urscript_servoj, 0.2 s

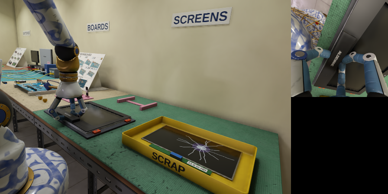R joints -28 0 2 136 1 40 31, 318 152 3, 4 4 -100, 100 -4 4, 21, tips 0 -30 129, 8 11 127, -6 11 127. Torso joints 375. Base. Camera 30 -413 247, 78 59 -23, 62 -78 8
servoj([-0.4920, -0.0011, 0.0277, 2.3801, 0.0189, 0.7068, 0.5477])
rq_move(217)
set_thumb([0.000, -0.030, 0.129])
set_index([0.008, 0.011, 0.127])
set_middle([-0.006, 0.011, 0.127])
set_torso([0.375])
set_base([0.000, 0.000, 0.0000])

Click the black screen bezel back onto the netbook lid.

servoj([-0.4902, -0.0094, 0.0271, 2.3839, 0.0192, 0.7024, 0.5432])
rq_move(244)
set_thumb([0.000, -0.005, 0.119])
set_index([-0.008, -0.005, 0.111])
set_middle([0.008, -0.005, 0.111])
